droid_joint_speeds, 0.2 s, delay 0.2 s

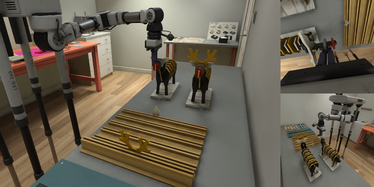R joints -85 99 84 108 80 93 -25, 649 240 238, 0 0 -100, 4 -100 0, 5. Torso joints 676. Base. Camera 955 -640 493, -37 83 -41, 92 39 -2

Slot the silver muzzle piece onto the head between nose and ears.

[0.00, 0.00, 0.00, 0.00, 0.00, 0.00, 0.00, 0.82, 0.000, 0.000, 0.000, 0.00]
